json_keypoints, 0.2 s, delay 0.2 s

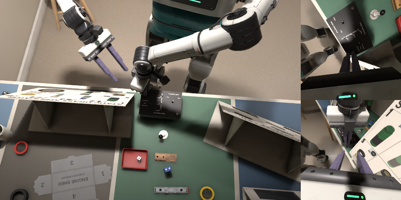R 378 -178 125, 26 65 -72, 93 -38 0, 50. L 393 -69 61, 0 0 -100, 99 -13 0, 8. Base. Camera 785 84 1023, -35 -12 -93, -31 95 0
{"right": {"points": [346.7, -255.8, 210.8, 345.6, -165.1, 124.8, 410.7, -191.7, 124.7]}, "left": {"points": [392.4, -68.3, 180.9, 406.7, -70.4, 61.0, 379.1, -66.7, 60.9]}, "base": [0.0, 0.0, 0.000]}

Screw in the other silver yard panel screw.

{"left": {"points": [392.9, -69.3, 180.9, 402.6, -71.2, 60.9, 383.3, -66.0, 60.9]}}
